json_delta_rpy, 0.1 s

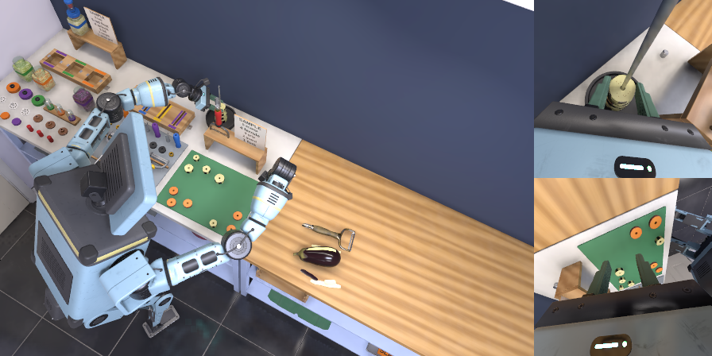R 609 -204 181, -26 26 -93, -94 -30 17, 44. L 772 287 108, 63 -46 -62, -58 -81 0, 43. Base. Camera 100 -737 1612, 35 34 -87, 77 -64 5

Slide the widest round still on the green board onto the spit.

{"left": {"position": {"x": 0.8, "y": -0.2, "z": 7.7}, "grip": 0.34}}
